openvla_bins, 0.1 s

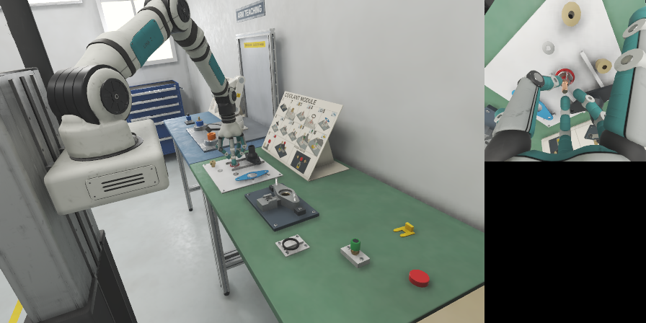R -37 -29 1218, 12 91 40, 93 -25 29, 29, tips 0 -22 146, 113 -37 129, 13 18 146, -13 18 147, -112 -36 130. Base. Camera 515, -11 -91 -40

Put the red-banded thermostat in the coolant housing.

128 130 129 128 128 128 36 128 128 128 128 128 128 128 128 128 128 128 128 128 128 128 128 128 128
